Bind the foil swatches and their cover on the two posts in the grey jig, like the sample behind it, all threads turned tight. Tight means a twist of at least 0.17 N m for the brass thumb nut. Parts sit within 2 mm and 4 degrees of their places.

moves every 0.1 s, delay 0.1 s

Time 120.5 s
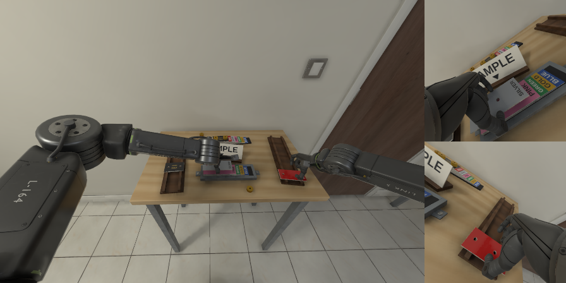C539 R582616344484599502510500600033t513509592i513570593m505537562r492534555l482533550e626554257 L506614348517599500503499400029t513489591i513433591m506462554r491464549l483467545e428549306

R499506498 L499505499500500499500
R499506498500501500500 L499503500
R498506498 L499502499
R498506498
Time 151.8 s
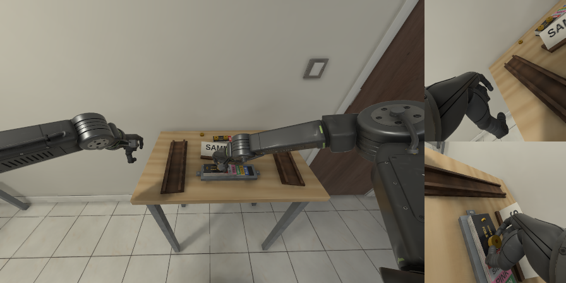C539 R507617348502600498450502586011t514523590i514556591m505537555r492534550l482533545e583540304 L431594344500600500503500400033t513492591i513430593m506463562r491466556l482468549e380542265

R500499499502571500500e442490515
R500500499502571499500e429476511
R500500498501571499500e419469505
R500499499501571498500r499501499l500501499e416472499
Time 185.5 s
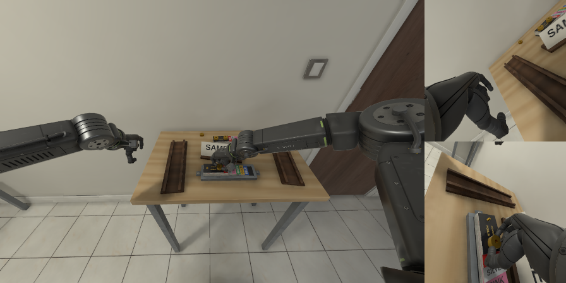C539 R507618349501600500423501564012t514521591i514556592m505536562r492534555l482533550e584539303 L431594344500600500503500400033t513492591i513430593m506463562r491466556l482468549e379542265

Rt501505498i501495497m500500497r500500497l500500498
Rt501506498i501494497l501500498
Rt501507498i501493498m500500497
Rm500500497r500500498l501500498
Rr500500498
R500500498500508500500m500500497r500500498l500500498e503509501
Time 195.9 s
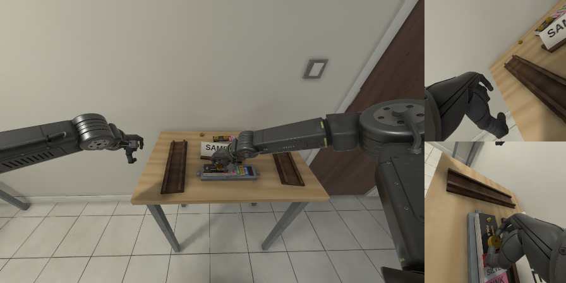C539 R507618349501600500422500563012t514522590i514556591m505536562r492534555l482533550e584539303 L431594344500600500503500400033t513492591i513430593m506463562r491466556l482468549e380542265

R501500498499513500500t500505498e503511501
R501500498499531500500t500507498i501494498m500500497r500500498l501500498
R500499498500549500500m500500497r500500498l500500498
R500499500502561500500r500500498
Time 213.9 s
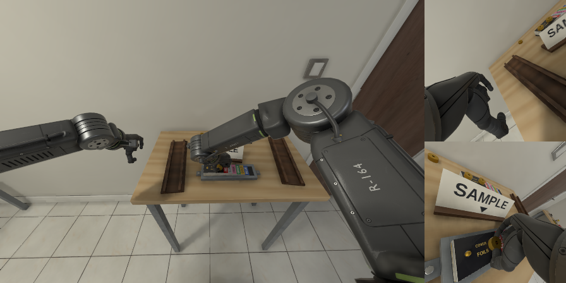C539 R508617349501600500575499566010t505523591i515554592m506538552r491535548l483532545e548532308 L431594344500600500503500400033t513492591i513430593m506463562r491466556l482468549e380542265

Rt509515493i502485492l500500501
Rt504505498i501495498l500500501
Rt500499500i501500500l501500500
Rt500498500i500501500l500500499
Rt500498500i500502500
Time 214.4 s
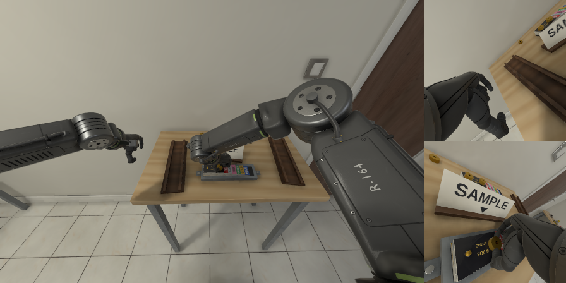C539 R508617349501600500575499566011t505522591i516554592m506538552r491535548l482532545e548532308 L431594344500600500503500400033t513492591i513430593m506463562r491466556l482468549e380542265

Rt500497500i499503500
Rt501494501i499507500m500500502r500500501l501500501
Rt505492500i499508499m500499505r500498503
Rt507495500i499506499m500499507r500499505l500501503
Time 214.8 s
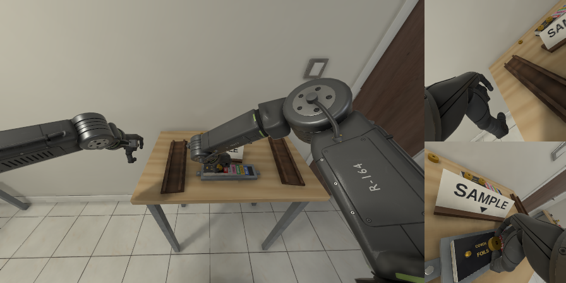C539 R508617349501600500575499566016t505519591i515558592m506538553r491535548l482532545e548532308 L431594344500600500503500400033t513492591i513430593m506463562r491466556l482468549e380542265

Rt506499499m500499506r500499503l500500503
R501499499t504501499m500500505r500500502
R501495499r500500502
R501491499t502500500l501500501
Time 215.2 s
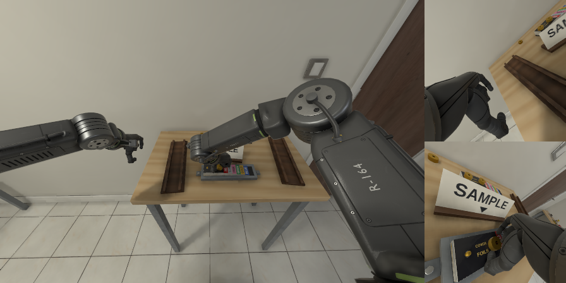C539 R508617349501600500575499566023t512515591i514564592m506536560r491534552l482532548e548532308 L431594344500600500503500400033t513492591i513430593m506463562r491466556l482468549e380542265

R499487502t501500500r500500502
R497486505500498500500r500500502l500500501e496491497
R493485509500492500500e496490496
R490485512500485500500l500501501
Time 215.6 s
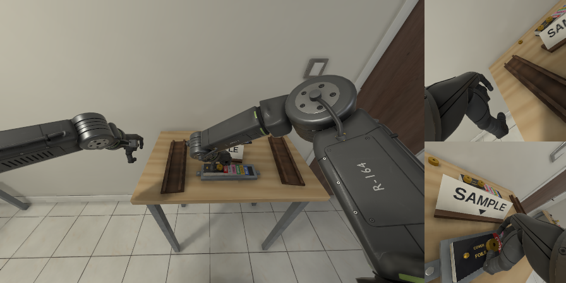C539 R507614350501600500575499567023t513515591i514564592m506537562r491534554l482532549e547529307 L431594344500600500503500400033t513492591i513430593m506463562r491466556l482468549e380542265

R488484515500480500500r500500501
R486484518500478501500
R485484520501477501500
R483486521501476501500
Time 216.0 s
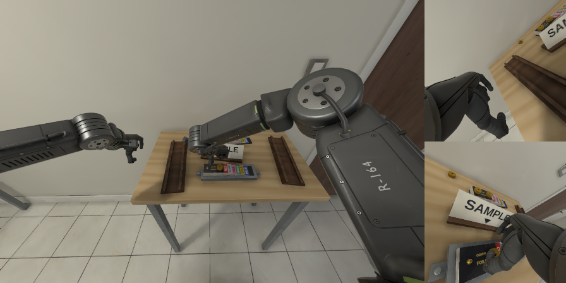C539 R504610354501600500562500578023t513515591i514564592m506537562r491534555l482533550e548528306 L431594344500600500503500400033t513492591i513430593m506463562r491466556l482468549e380542265

R483486522501476500500e504506503
R482487522500476500500e507512505
R483488522500476500500e508517507
R484489522500477501500e508516506
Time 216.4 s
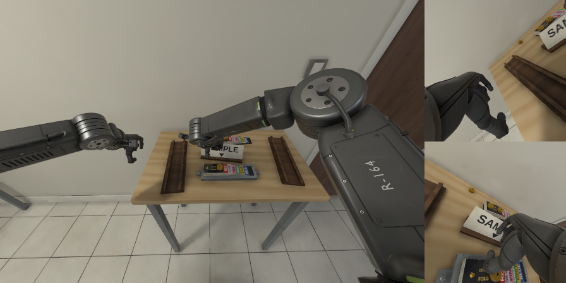C539 R497605362501600500538500593023t513515591i514564592m506537562r491534556l482533550e550530307 L431594344500600500503500400033t513492591i513430593m506463562r491466556l482468549e380542265

R484490520501476501500e508517506
R485490519501477501500e508519506
R487491517501477501500
R488492516500477501500
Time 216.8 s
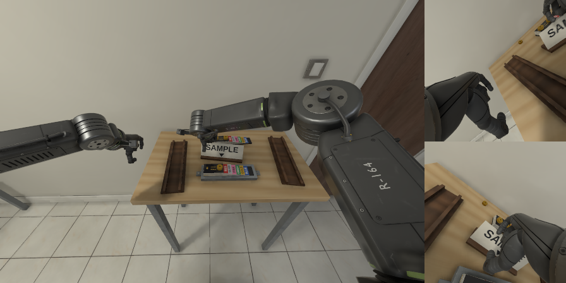C539 R492603368500600500513500599023t513515591i514564592m506537562r491534556l482533550e552535309 L431594344500600500503500400033t513492591i513430593m506463562r491466556l482468549e380542265

R490493514500480500500
R492493512501483500500
R495495508501489500500
R497497504501494501500
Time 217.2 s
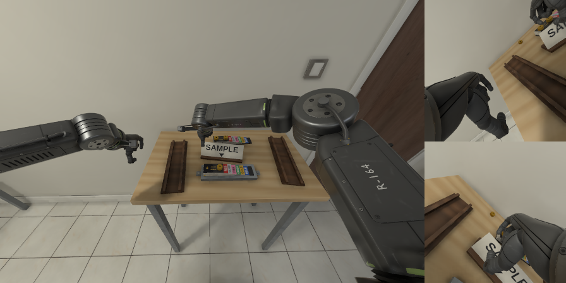C539 R489601373501600500494500600023t513515591i514564592m506537562r491534556l482533550e552537310 L431594344500600500503500400033t513492591i513430593m506463562r491466556l482468549e380542265

hold
hold
hold
hold
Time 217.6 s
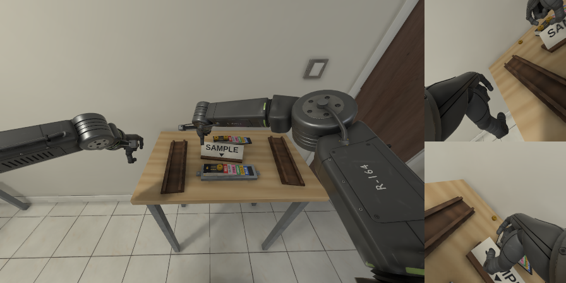C539 R487600374500600500489500599023t513515591i514564592m506537562r491534556l482533550e553537310 L431594344500600500503500400033t513492591i513430593m506463562r491466556l482468549e380542265

B506496504
B517488511
B530479518
B540472524
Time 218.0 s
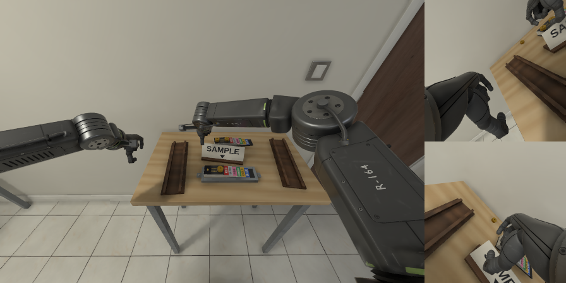C539 R488600375500600501489499599023t513515591i514564592m506537562r491534556l482533550e554538312 L432594345501600501503501400033t513492591i513430593m506463562r491466556l482468549e381542268

B546468528
B550466530
B550466530
B546468528
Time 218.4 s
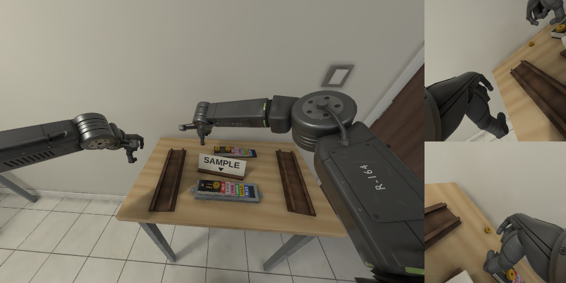C539 R487600374500600500489500599023t513515591i514564592m506537562r491534556l482533550e552538310 L431594344500600500503500400033t513492591i513430593m506463562r491466556l482468549e379542265

B539473524
R501498497 B529480518
B518488511
hold
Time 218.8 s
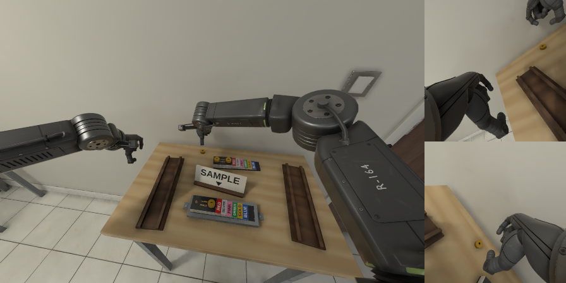C539 R487600373500600500489500599023t513515591i514564592m506537562r491534556l482533550e551537307 L431594343500600500503500400033t513492591i513430593m506463562r491466556l482468549e378542263

hold
hold
hold
hold
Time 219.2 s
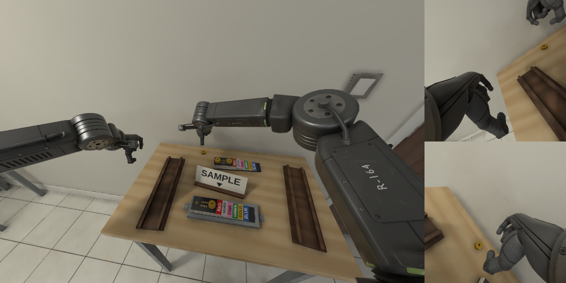C539 R488600374500600501489499599023t513515591i514564592m506537562r491534556l482533550e553537310 L431594344500600501503501400033t513492591i513430593m506463562r491466556l482468549e380542266

hold
hold
hold
R501510503500501500500 L496499484500503500500
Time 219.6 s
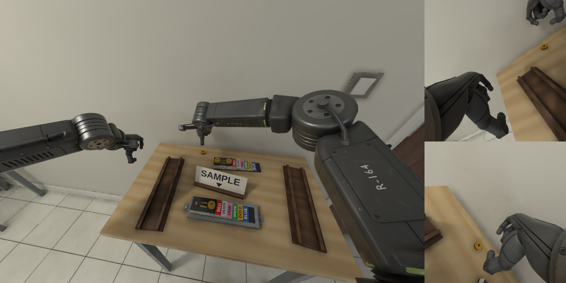C539 R488600374500600500489500599023t513515591i514564592m506537562r491534556l482533550e553537310 L431594344500600500503500400033t513492591i513430593m506463562r491466556l482468549e380542265

R502523509500503500500 L491499469500507500500
R502535514500504500500 L485499454500509500500
R501540515500505500500 L482499447500510500500
R501540513500505500500 L483499447500510500500
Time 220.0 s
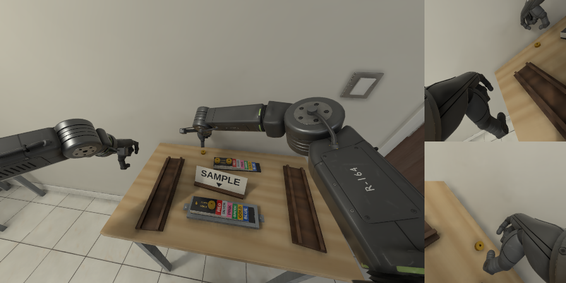C539 R488609377500600500492500600023t513515591i514564592m506537562r491534556l482533550e549543311 L427594333500600501495501400033t513492591i513430593m506463562r491466556l482468549e374547253

R502536510500505500500 L486499453499510501500
R502525506 L491499468
L496499482
L499499492500502500500
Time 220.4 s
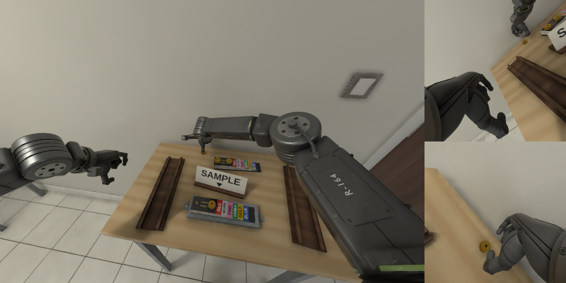C539 R488618381500600499496501600023t513515591i514564592m506537562r491534556l482533550e546550312 L424594322500600500487500401033t513492591i513430593m506463562r491466556l482468549e372553241

R502501500
hold
hold
hold
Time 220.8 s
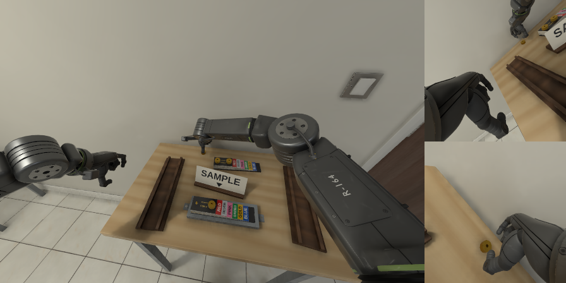C539 R488618381500600500497500600023t513515591i514564592m506537562r491534556l482533550e546551312 L424594321500600501486501401033t513492591i513430593m506463562r491466556l482468549e371554240

hold
R501509499
R501519499501500500500
R502526499
R502526499
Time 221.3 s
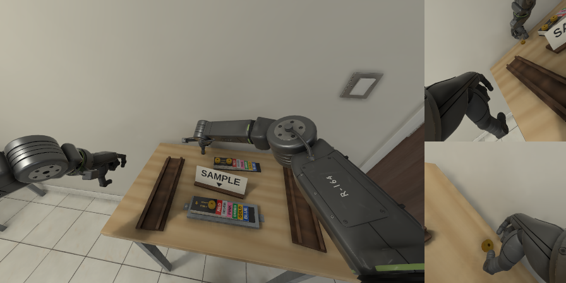C539 R488623381500600500497500600023t513515591i514564592m506537562r491534556l482533550e545553312 L423594321500600501486501401033t513492591i513430593m506463562r491466556l482468549e371554240

R501518499
hold
hold
R501500499
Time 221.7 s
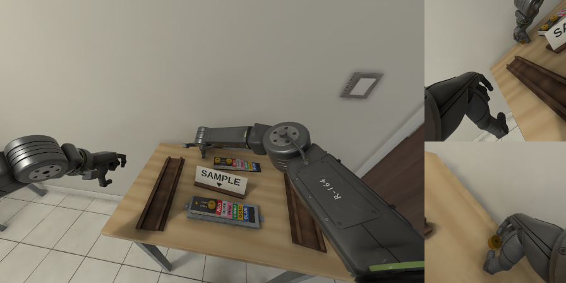C539 R488627381500600500497500600023t513515591i514564592m506537562r491534556l482533550e544556312 L423594321500600501486501401033t513492591i513430593m506463562r491466556l482468549e371554240

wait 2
Rt501505500i500495500
hold
Rt501504500i501495500
Rt501503500i501495500
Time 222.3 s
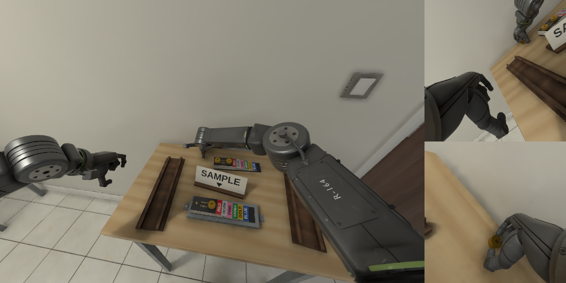C539 R488628381500600500497500600017t514519591i514560592m506537562r491534556l482533550e544556312 L423594321500600501486501401033t513492591i513430593m506463562r491466556l482468549e371554240

Rt500502500i500495500
Rt500502500i500495500
Rt500502500i500499500
Rt500500499i500498499
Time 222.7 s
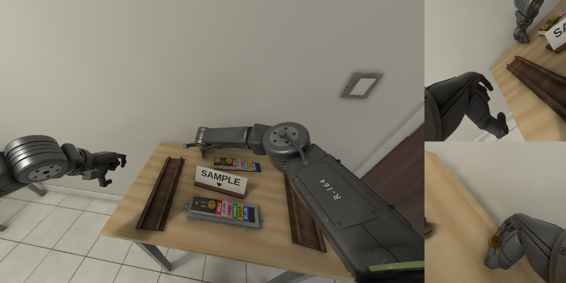C539 R488627381500600500497500600013t514521591i514555592m506537562r491534556l482533550e544556312 L423594321500600501486501401033t513492591i513430593m506463562r491466556l482468549e371554240

Rt500503498i501496498m500500498r500500497l500500498
Rm500500497l501500498
Rt501504499i501495499
Rm500500497r500500498l501500498
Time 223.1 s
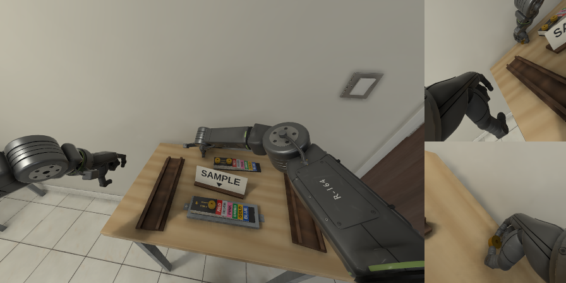C539 R488628381500600500497500600012t514522590i515555591m506537559r491534553l482533548e544556312 L423594321500600501486501401033t513492591i513430593m506463562r491466556l482468549e371554240

Rt500503499r500500498
Rm500500497r500500498l500500498
hold
Ri501495498m500500498r500500498l500500498
hold
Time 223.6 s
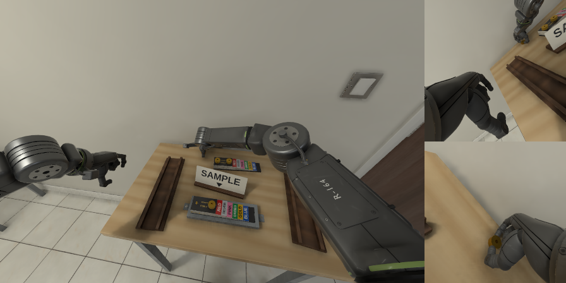C539 R488627381500600500497500600011t514522591i515555592m506537556r492534551l482533546e544556312 L423594321500600501486501401033t513492591i513430593m506463562r491466556l482468549e371554240

R501497499
R501493498
R501485493
R500475485500499500500m500501499r500501499l500501499
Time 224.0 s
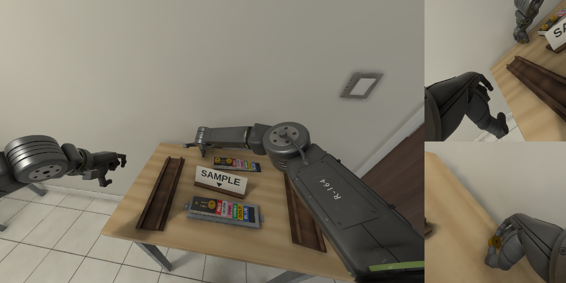C539 R488627381500600500497500600011t514522591i515555592m506537555r492534549l482533545e544556312 L423594321500600501486501401033t513492591i513430593m506463562r491466556l482468549e371554240

R500466473500496500500
R501458462500492500500
R500454452500488500500
R501454445499486500500
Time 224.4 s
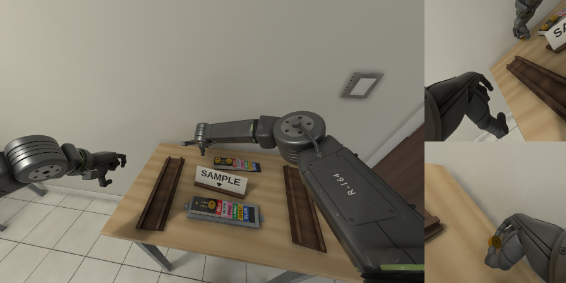C539 R488617373500600501492499600012t514522591i515555592m506538554r492534549l482534544e552544311 L424594321500600501486501401033t513492591i513430593m506463562r491466556l482468549e371554240

R500461439499485500500r500501499l500501500
R500471434499484500500
R499482430499484500500e525472489
R500491427499484500500
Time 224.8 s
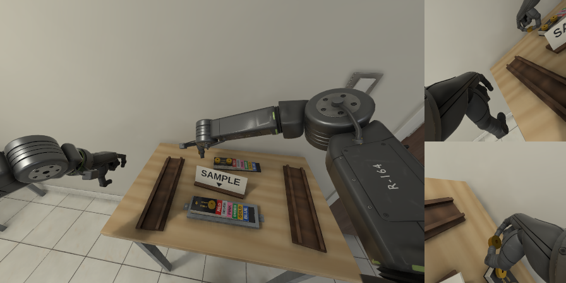C539 R488605355500600501476499597012t514522591i515555592m506538554r492535548l482535544e562533308 L423594321500600501486501401033t513492591i513430593m506463562r491466556l482468549e371554240

R500497426499484500500
R500500425499485500500
R500503427499485500500
R500504429499484500500
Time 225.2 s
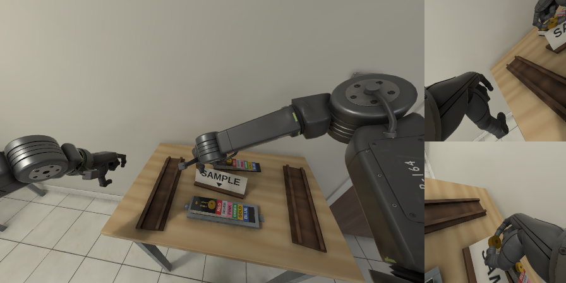C539 R487604333500600501461499592012t514522591i515555592m506538554r492535548l482535544e566529306 L423594321500600501486501401033t513492591i513430593m506463562r491466556l482468549e371554240

R500507436499486500500
R500509446499490500500
R500509460499494500500
R500506476
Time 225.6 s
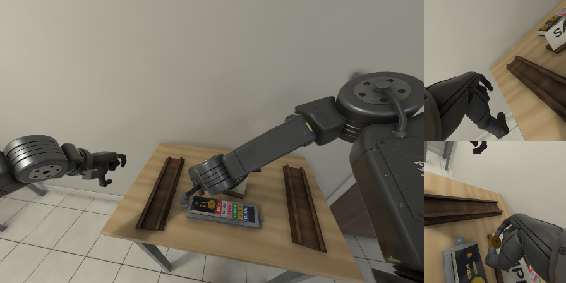C539 R487606315500600501449499586012t514522591i515555592m506538554r492535548l482535544e566530306 L423594321500600501486501401033t513492591i513430593m506463562r491466556l482468549e371554240

hold
hold
hold
hold
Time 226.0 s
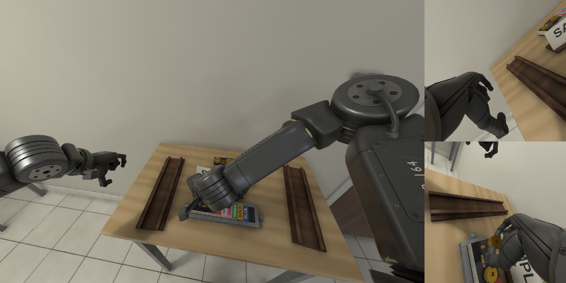C539 R487608310500600500447500585012t514522591i515555592m506538554r492535548l482535544e566530307 L423594321500600501486501401033t513492591i513430593m506463562r491466556l482468549e371554240

hold
R501501499
R501503499
R501506499
R501507499e496502501
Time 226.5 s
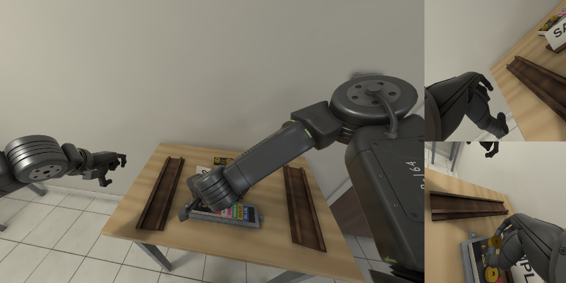C539 R487609310500600500447500585012t514522591i515555592m506538554r492535548l482535544e566531307 L423594321500600501486501401033t513492591i513430593m506463562r491466556l482468549e371554240

R501507499e495502501
R500507499500499500500e497504502
R500507499t501503499e497505502
R501508499
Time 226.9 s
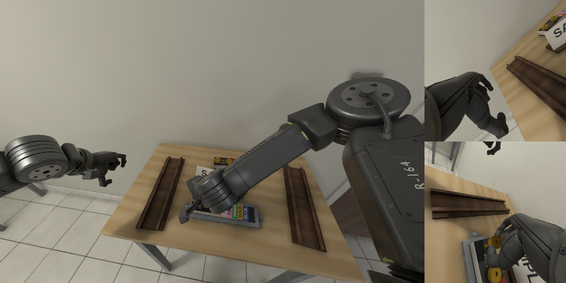C539 R487611310500600500447500585012t514522591i515555592m506538554r492535548l482535544e565532307 L423594321500600501486501401033t513492591i513430593m506463562r491466556l482468549e371554240

R501507499
R501507499
R500507499t500502499i500496498r500500501
R500507499t500501499i500497498m500500501l501499501
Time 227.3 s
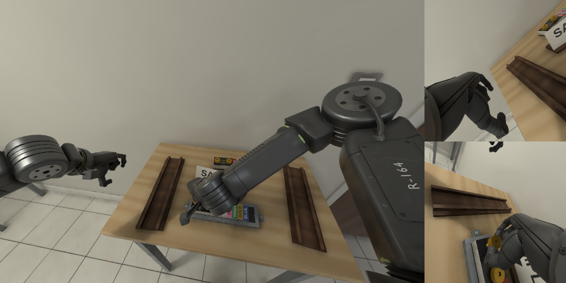C539 R487613310500600500447500585012t515522591i515555592m506538554r492535548l482535544e564533308 L423594321500600501486501401033t513492591i513430593m506463562r491466556l482468549e371554240

R501507499m500499502r500500502l501499502
R501507499
R501505499
R501504500
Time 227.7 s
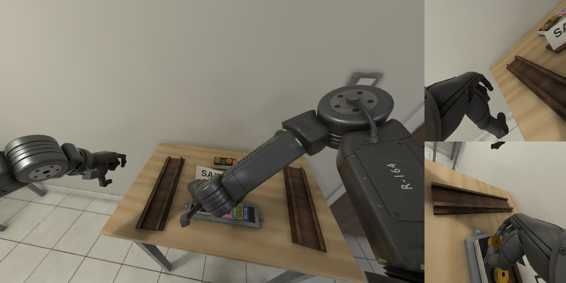C539 R487615310500600500447500585012t515522591i515555591m506537556r492535550l482534545e564535308 L423594321500600501486501401033t513492591i513430593m506463562r491466556l482468549e371554240

hold
R500502499
R500501498
R501501497
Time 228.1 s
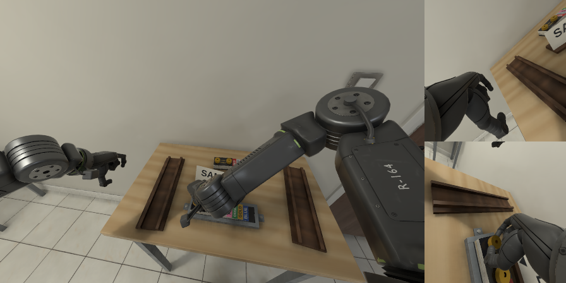C539 R486616310500600500447500585011t515522591i515555591m506537556r492535550l482534546e563536309 L423594321500600501486501401033t513492591i513430593m506463562r491466556l482468549e371554240

R502501498
hold
R502501499
R501501499
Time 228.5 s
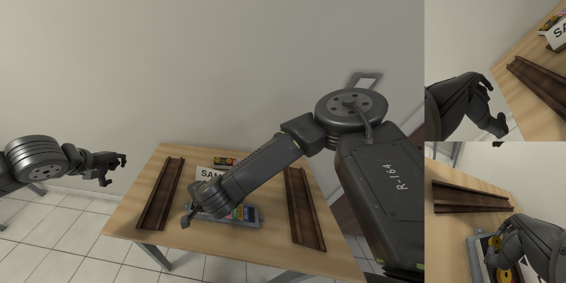C539 R487617310500600500447500585011t515522591i515555591m506537556r492535550l482534546e563536309 L423594321500600501486501401033t513492591i513430593m506463562r491466556l482468549e371554240

R501501499
hold
hold
R501500499500520499500
R501500499500540499500t499502499i500496499m500500501e458493501
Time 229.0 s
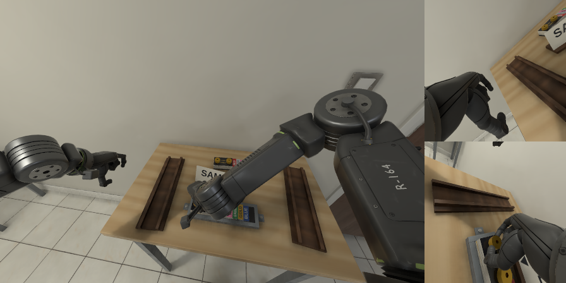C539 R487617310500600500447500585011t515522591i515555591m506537556r492535550l482534546e562537309 L423594321500600501486501401033t513492591i513430593m506463562r491466556l482468549e371554240

R501500499500557499500e435477495
R500499499501564500500i501495499m500501500e430476491
R501499499501566500500t500503499m500501499r500500499l500500499e430477485
R501500499502567499500i501494498m500500498r500500498e434479481
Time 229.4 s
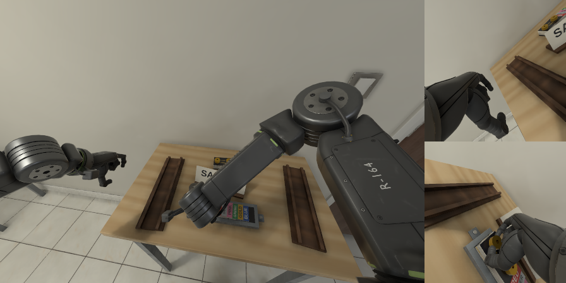C539 R487618310500600499500501600011t514522591i515555591m506537557r492535550l482534546e544531308 L423594321500600501486501401033t513492591i513430593m506463562r491466556l482468549e371554240

R501500499501567499500t501504498i501493497m500500498l500500498e437480477
R501500499501568499500t501505498m500500498e443483475
R501499499501568499500i501492497m500501498r499501499l500501499e451488476
R500499498501565500500l500501499e459493479
